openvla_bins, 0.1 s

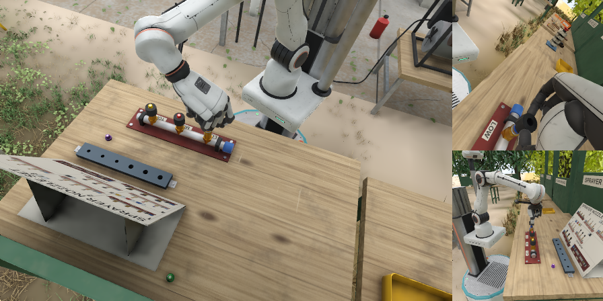R -55 -84 820, -9 55 83, 94 33 -11, 16, tips 24 40 154, 25 90 156, 9 64 89, -14 60 80, -31 59 73. Camera 767, 9 -55 -83

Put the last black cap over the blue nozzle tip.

128 129 129 128 128 128 0 128 128 128 128 128 128 128 128 128 128 128 128 128 128 128
